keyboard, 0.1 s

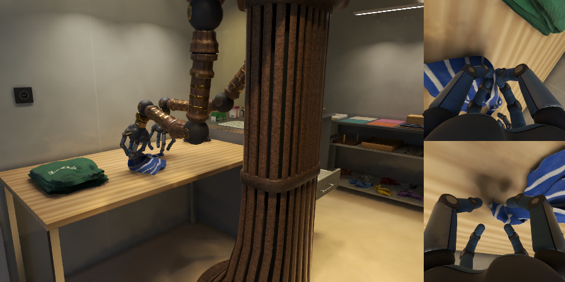R -326 459 1828, -16 99 3, -92 -13 -36, 79, tips 0 -49 179, 49 0 179, 0 50 179, -49 0 179. L -440 429 1564, -38 91 17, -88 -29 -38, 1, tips 0 12 175, 11 2 173, 2 -9 172, -10 2 173. Base. Camera 1319, 0 22 98, 100 0 0

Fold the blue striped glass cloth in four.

R> d5 r4 w6 L> x1
